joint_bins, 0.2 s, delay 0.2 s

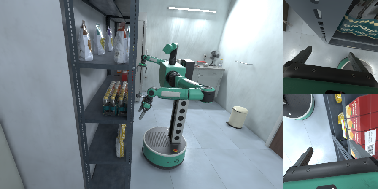R joints 95 108 -78 129 101 -95 -65, 337 -505 1042, 14 8 -99, 99 -5 14, 110. L joints 80 109 -86 128 -99 63 -158, 396 531 950, 39 0 -92, -1 -100 -1, 110. Torso joints 599. Base. Camera 475 1499 1518, -8 -92 -38, -100 6 6

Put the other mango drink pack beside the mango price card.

128 128 128 128 128 128 128 255 128 128 128 128 128 128 128 255 128 128 128 128
